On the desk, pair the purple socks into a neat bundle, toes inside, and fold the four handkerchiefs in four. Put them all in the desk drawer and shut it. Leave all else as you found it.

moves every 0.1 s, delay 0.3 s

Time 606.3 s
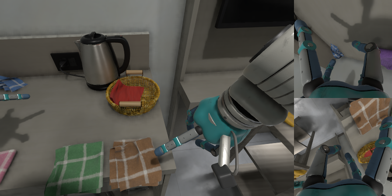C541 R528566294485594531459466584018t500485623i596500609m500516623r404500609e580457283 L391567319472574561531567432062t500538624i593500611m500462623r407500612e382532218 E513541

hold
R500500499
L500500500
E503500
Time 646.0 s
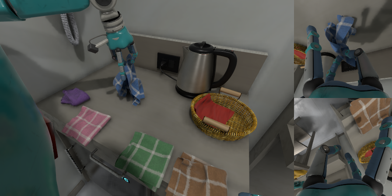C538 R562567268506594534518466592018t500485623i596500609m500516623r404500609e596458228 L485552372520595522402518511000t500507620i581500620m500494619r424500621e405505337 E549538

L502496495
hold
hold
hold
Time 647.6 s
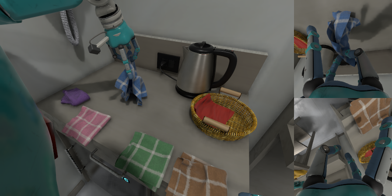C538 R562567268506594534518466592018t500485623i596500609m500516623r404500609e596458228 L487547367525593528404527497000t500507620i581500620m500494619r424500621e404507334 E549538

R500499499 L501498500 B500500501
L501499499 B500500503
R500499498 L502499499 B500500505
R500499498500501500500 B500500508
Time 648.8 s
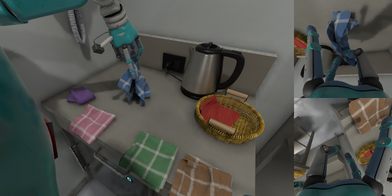C538 R563567267507594533520466592018t500485623i596500609m500516623r404500609e597458227 L490547367525593528404526498000t500507620i581500620m500494619r424500621e406508335 E549538

R503499492500503500500 L514498499500503500500 B500504519
R503498491500503500500 L515498499500503499500 B500505520
R503498491500504500500 L516499499500504499500 B500506520
R504499491500504499500 L518499499500504500500 B499507521
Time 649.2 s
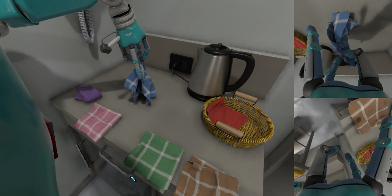C538 R564567264508594533523466591018t500485623i596500609m500516623r404500609e599459225 L495547368526593527404526502000t500507620i581500620m500494619r424500621e411509337 E549538

R504499490500504500500 L519498499501504500500 B499508521
R503499489500504500500 L519498498501504500500 B499508523
R503499489500504500500 L518499498500504500500 B499509522
R504499489500504500500 L520499497500504500500 B499510523
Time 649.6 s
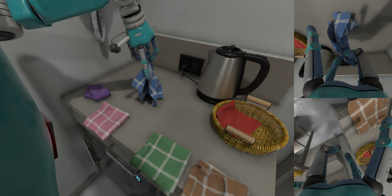C538 R566562257510594533528466590018t500485623i596500609m500516623r404500609e602456218 L503543364528593525404527507000t500507620i581500620m500494619r424500621e418507336 E549538

R503499488500505500500 L520499497500505500500 B498511524
R503499488500505500500 L521498497500505500500 B498512523
R502498488500504500500 L520498495500504500500 B498513526
R502498488500504500500 L520499495500504499500 B499514524
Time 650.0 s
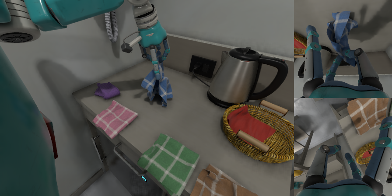C538 R570571253512594532534466588018t500485623i596500609m500516623r404500609e606465215 L514551364529593524405526514000t500507620i581500620m500494619r424500621e428516339 E549538

R503499487500505499500 L521498495500505499500 B499515525
R503499487500505500500 L522499495500505500500 B499516523
R503499487500505500500 L523499494500505500500 B498517523
R501499486500505500500 L521498493500505500500 B499518523
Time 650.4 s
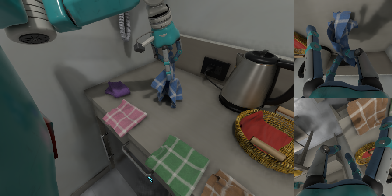C538 R568567245514594531540466585018t500485623i596500609m500516623r404500609e606463209 L519548359531593522406527520000t500507620i581500620m500494619r424500621e433514337 E549538

R500499487500504500500 L518497494500504500500 B499519526
R501499489500504500500 L518499495500504500500 B499520522
R502499488500505500500 L521499493500505500500 B500521523
R501498488500505500500 L518498492501504499500 B500521523
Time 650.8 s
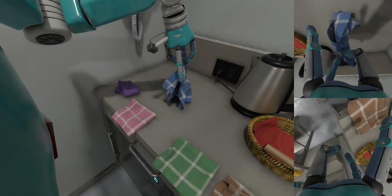C537 R572567243516594530544466583018t500485623i596500609m500516623r404500609e612465210 L530548360532593520407527525000t500507620i581500620m500494619r424500621e443515339 E549538

R500499488500504500500 L517498493500504499500 B500523518
R500499487500504500500 L518498492500504500500 B501523521
R499499489500504499500 L516499492500504500500 B501524520
R500499490500504500500 L516499494500504500500 B501525516
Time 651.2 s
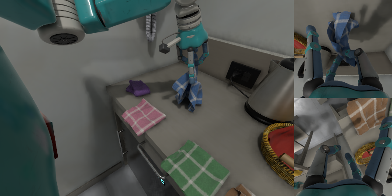C538 R570564236518594529552466578018t500485623i596500609m500516623r404500609e610463203 L539545356534593517410527533000t500507620i582500620m500494619r424500621e450512340 E549538

R499498489500503500500 L515498492500504500500 B502525519
R499498491500503500500 L511498493500503500500 B503526517
R499499492500503500500 L512499494500503500500 B503527512
R499499491500503500500 L514498493500503500500 B503528511
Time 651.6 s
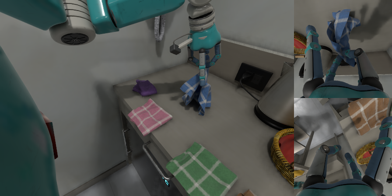C538 R566564229520594528555466576018t500485623i596500609m500516623r404500609e608465199 L541545351534593515411527538000t500507620i582500620m500494619r424500621e452511336 E549538

R499499491500503500500 L511497492501503499500 B503528513
R498499494500502500500 L507498495 B504528511
R499499495500502500500 L505499496500501500500 B504529511
R500499496 L506499497499502500500 B505529507
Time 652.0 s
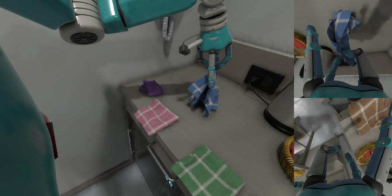C538 R566564225521594527559466573018t500485623i596500609m500516623r404500609e609467196 L547545348535593513413526542000t500507620i582500620m500494619r424500621e458511335 E549538

R500499495500502499500 L507498495500502500500 B505530506
R499498495 L506499496500502500500
R498498495500502500500 L507498496500502500500
R499499495 L505498496
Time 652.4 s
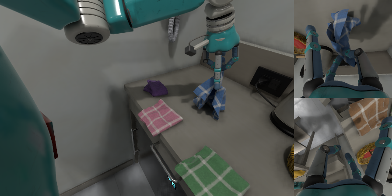C538 R571565224522594526562466571018t500485623i596500609m500516623r404500609e614469196 L556546347536593512415527545000t500507620i582500619m500494619r424500621e466511336 E549538

L503499497
hold
L498498500
L497498500
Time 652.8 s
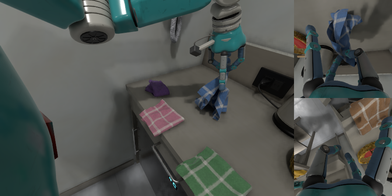C538 R571565222523594525564466569018t500485623i596500609m500516623r404500609e614470194 L560546345536593511416527548000t500507620i582500619m500494619r424500621e469511336 E549538

R500499501
L499499500
hold
L499498500
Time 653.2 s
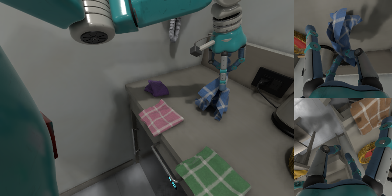C538 R571565222523594525564466569018t500485623i596500609m500516623r404500609e614470194 L560546345536593511416527548000t500507620i582500619m500494619r424500621e469511336 E549538

L499498499 B500500500
E499500
E486497
R500499498500501500500 L503499498 E459492
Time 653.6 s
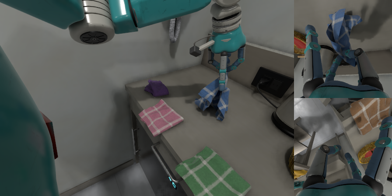C538 R571565222523594525564466569018t500485623i596500609m500516623r404500609e614470195 L559546346536593511416527548000t500507620i582500619m500494619r424500621e469511336 E549538

L505500499500501500500 E427485
L500498498 E404481
R498498499 L496497499500500500500 E400480
R499499500500499500500 L496499500500499500500 E417484
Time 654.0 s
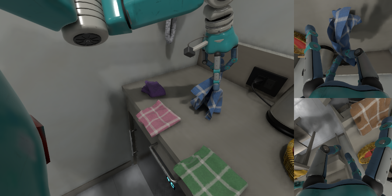C537 R572565224523594526562466571018t500485623i596500609m500516623r404500609e616470198 L557546347536593512415527545000t500507620i583500619m500494619r424500621e466511335 E545537

R500499502 E449490
hold
hold
hold
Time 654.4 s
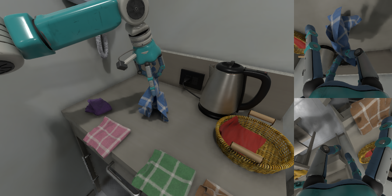C533 R567567251511594532529466589018t500485623i596500609m500516623r404500609e618472244 L506547359528593525404527509000t500507620i583500619m500494619r424500621e428513313 E522532

R500499499
hold
hold
hold
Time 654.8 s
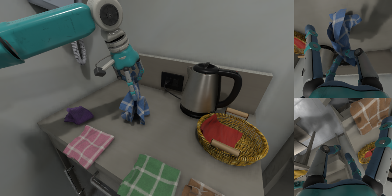C532 R564572262507594533519466592018t500485623i596500609m500516623r404500609e615476260 L490552361525593528404527497000t500507620i583500619m500494619r424500621e418518306 E517532

hold
hold
hold
hold
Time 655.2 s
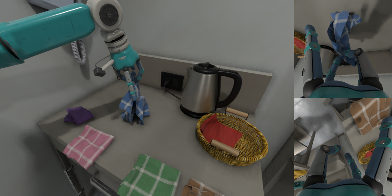C532 R564572262507594533518466592018t500485623i596500609m500516623r404500609e615476260 L490552361525593528404527497000t500507620i583500619m500494619r424500621e418518306 E517532

hold
hold
hold
hold
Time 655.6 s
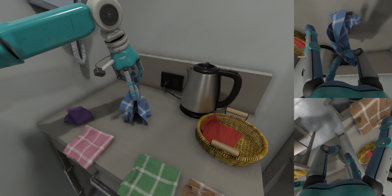C532 R564572262507594533518466592018t500485623i596500609m500516623r404500609e615476260 L490552361525593528404527497000t500507620i583500619m500494619r424500621e418518306 E517532

hold
hold
hold
hold
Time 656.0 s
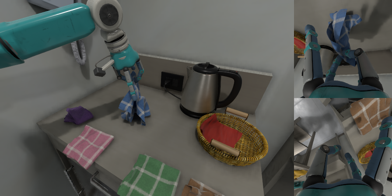C532 R564572262507594533518466592018t500485623i596500609m500516623r404500609e615476260 L490552361525593528404527497000t500507620i583500619m500494619r424500621e418518306 E517532

hold
hold
hold
hold
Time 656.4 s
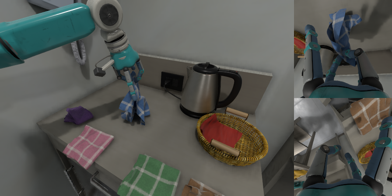C532 R564572262507594533518466592018t500485623i596500609m500516623r404500609e615476260 L490552361525593528404527497000t500507620i583500619m500494619r424500621e418518306 E517532

hold
hold
hold
L500493498500500498500
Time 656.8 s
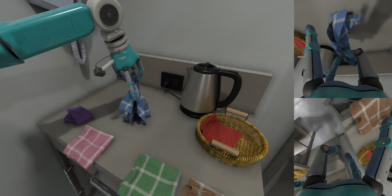C532 R564572262507594533518466592018t500485623i596500609m500516623r404500609e615476260 L490552361525593528404527497000t500507620i583500619m500494619r424500621e418518306 E517532

L500488496501499496500
L499484494502498494500
L500480493502498492500
L501477492502498491500
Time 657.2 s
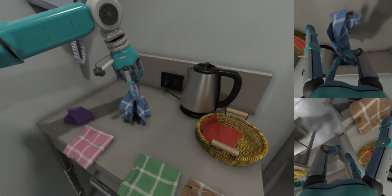C532 R564572262507594533518466592018t500485623i596500609m500516623r404500609e615476260 L490552361526592528404528497000t500507620i583500619m500494619r424500621e417518306 E517532

L501475491503498490500
L501475490503498490500
L502475490502498490500
L503476491502498490500
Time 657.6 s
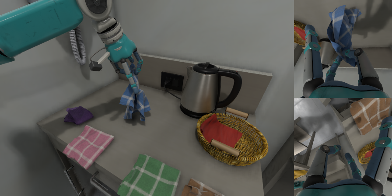C532 R564572262507594533518466592018t500485623i596500609m500516623r404500609e615476260 L490544358535588532408538496000t500507620i583500619m500494619r424500621e413519304 E517532

L503475491502498490500
L503476490501499490500
L503476490501499490500
L503477491502498491500
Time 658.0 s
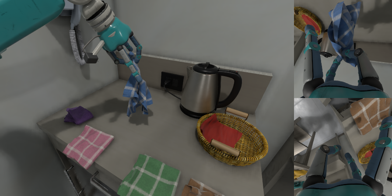C532 R564572262507594533518466592018t500485623i596500609m500516623r404500609e615476260 L492533355547580537415552495000t500507620i583500619m500494619r424500621e409520302 E517532

L503480491502498492500
L503484492501499494500
L502488495500500495500
L501493497500500497500
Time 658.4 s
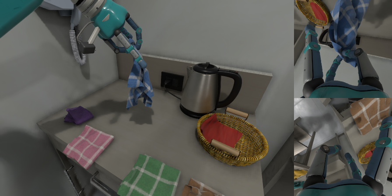C532 R564572262507594533518466592018t500485623i596500609m500516623r404500609e615476260 L493523351557572540424564494000t500507620i583500619m500494619r424500621e407521300 E517532

hold
L500498499
hold
hold
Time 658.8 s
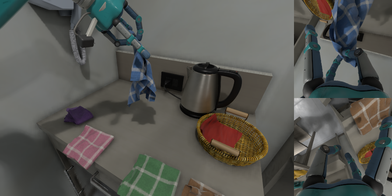C532 R564572262507594533518466592018t500485623i596500609m500516623r404500609e615476260 L494518349562567541429570494000t500507620i583500619m500494619r424500621e407522300 E517532

hold
hold
hold
hold
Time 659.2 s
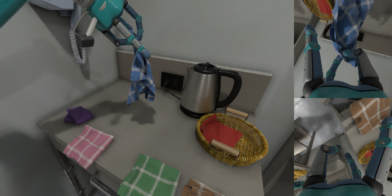C532 R564572262507594533518466592018t500485623i596500609m500516623r404500609e615476260 L494518348562567541429570494000t500507620i583500619m500494619r424500621e407522300 E517532

hold
R499498500500502502500t500498500m500502500
R499497500501505504500t500496500m500504500
R498496501501508506500
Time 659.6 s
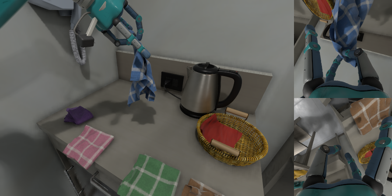C532 R564572262507594533518466592018t500485623i596500609m500516623r404500609e615476260 L494518348562567541429570494000t500507620i583500619m500494619r424500621e407522300 E517532

R497495503502509508500
R495494504502510509500
R494494505502511510500
R493494507502512510500
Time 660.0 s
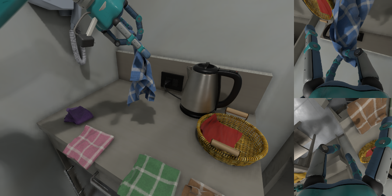C532 R563571262504594534527466590024t500481623i596500609m500518623r404500609e618477258 L494518348562567541429570494000t500507620i583500619m500494619r424500621e407522300 E517532

R492494508502512510500
R491494510502512510500
R490494511502512510500
R489494512502511510500
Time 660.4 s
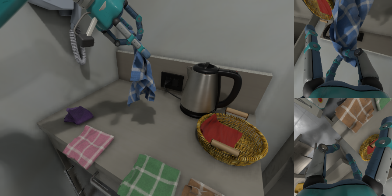C532 R560569265496593537546469583026t500481623i596500609m500520623r404500609e622478253 L494518348562567541429570494000t500507620i583500619m500494619r424500621e407522300 E517532

R488494512502511510500
R488494513502512510500e500506500
R487494514502512511500
R486493515502511510500
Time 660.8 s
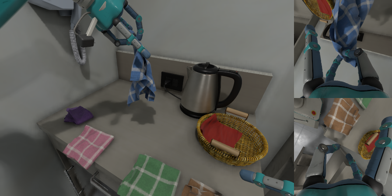C532 R556567270489591541565476572026t500481623i596500609m500520623r404500609e624481251 L494518348562567541429570494000t500507620i583500619m500494619r424500621e407522300 E517532

R486493515502511510500
R486494516502512510500
R486494517502511510500
R485493517503509510500
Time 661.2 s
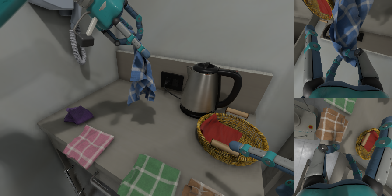C532 R551565276483588545578484560026t500481623i596500609m500520623r404500609e624484250 L494518348562567541429570494000t500507620i583500619m500494619r424500621e407522300 E517532

R484493519504505509500
R483493522506499507500
R482492526508494505500
R480492530509492505500e495509503
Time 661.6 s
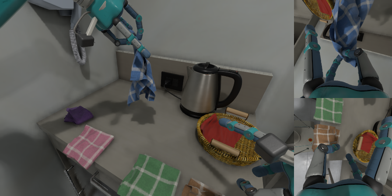C532 R543562284478583552590497544026t500481623i596500609m500520623r404500609e623490251 L494518348562567541429570494000t500507620i583500619m500494619r424500621e407522300 E517532

R480492532510491505500e495521497
R481495530510492505500e496540486
R483497528511493506500e494554477
R484499527512495508500e488564468
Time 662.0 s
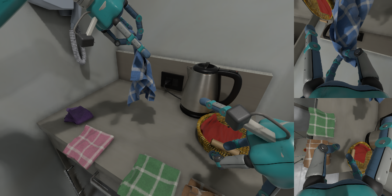C532 R536559294468576557588500548026t500481623i596500609m500520623r404500609e620493253 L494518348562567541429570494000t500507620i583500619m500494619r424500621e407522300 E517532

R486499525512496509500e481564465
R489500522512497508500e478552470
R491500519511498507500e479536479
R493499515509498506500e483523488
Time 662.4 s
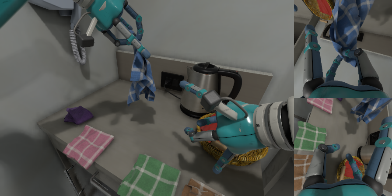C532 R526558310453560565581500558026t500481623i596500609m500520623r404500609e616515244 L494518348562567541429570494000t500507620i583500619m500494619r424500621e407522300 E517532

R494499511507498504500e488514493
R497499505504499502500e493507497
Re498502499
R500499499
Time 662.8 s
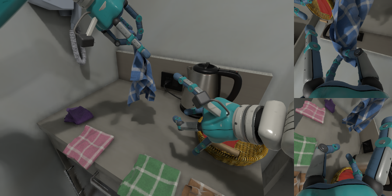C532 R522558319445544570579500562026t500481623i596500609m500520623r404500609e608531235 L494518348562567541429570494000t500507620i583500619m500494619r424500621e407522300 E517532

hold
hold
R497498502502499502500
R495497506503498503500
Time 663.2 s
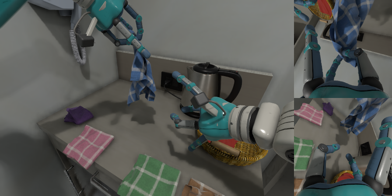C532 R521558320443541571578500562026t500481623i596500609m500520623r404500609e606533234 L494518348562567541429570494000t500507620i583500619m500494619r424500621e407522300 E517532

R493497509504497504500e492504502
R491497511506496505500e489506502
R489497513507496506500e488504505
R488498514507495506500e488501510
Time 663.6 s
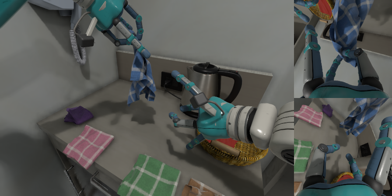C532 R520557322441538572577500563026t500481623i596500609m500520623r404500609e605533235 L494518348562567541429570494000t500507620i583500619m500494619r424500621e407522300 E517532

R487499514507495506500
R487499514506496506500
R488500512505497506500
R488501510505497505500
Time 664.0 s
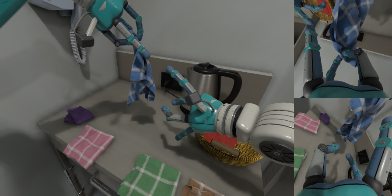C532 R515557327434526570573500569026t500481623i596500609m500520623r404500609e600535237 L494518348562567541429570494000t500507620i583500619m500494619r424500621e407522300 E517532

R490501508504498503500
R493500506503499502500e493495510
R496500503501499502500e497495507
Re499498503
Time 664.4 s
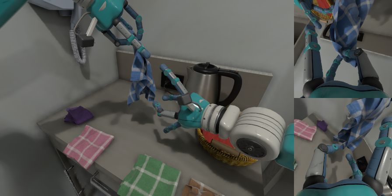C532 R509557333428514568569500572026t500481623i596500609m500520623r404500609e595533244 L494518348562567541429570494000t500507620i583500619m500494619r424500621e407522300 E517532

R499498499500500500500
R500498499
hold
hold
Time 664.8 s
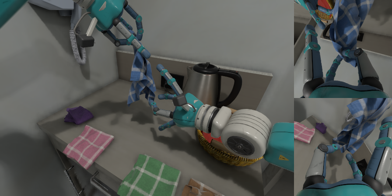C532 R507558335427510567568501574026t500481623i596500609m500520623r404500609e593531247 L494518348562567541429570494000t500507620i583500619m500494619r424500621e407522300 E517532

R499499501
R497500503
R495500505
R495501507
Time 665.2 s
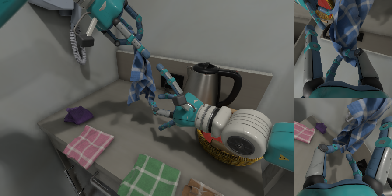C532 R507558335427510568568500573026t500481623i596500609m500520623r404500609e593532247 L494518348562567541429570494000t500507620i583500619m500494619r424500621e407522300 E517532

R494501507
R494500507
R495500506
R496500504
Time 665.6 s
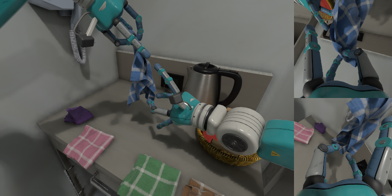C532 R506558337427510568568500573026t500481623i596500609m500520623r404500609e591531249 L494518348562567541429570494000t500507620i583500619m500494619r424500621e407522300 E517532

hold
R500499500
hold
hold
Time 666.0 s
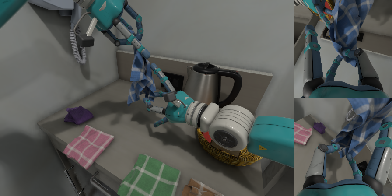C532 R503559340427510567568500573026t500481623i596500609m500520623r404500609e588529252 L494518348562567541429570494000t500507620i583500619m500494619r424500621e407522300 E517532

hold
Rt500505500m500495500
hold
Rt500505500
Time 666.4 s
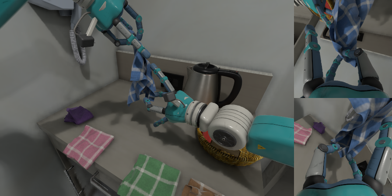C532 R503559340427510568568500573026t500481623i596500609m500520623r404500609e588529252 L494518348562567541429570494000t500507620i583500619m500494619r424500621e407522300 E517532

Rt500505500m500495500
Rt500505500m500495500
Rt500505500m500495500
Rt500505500m500495500
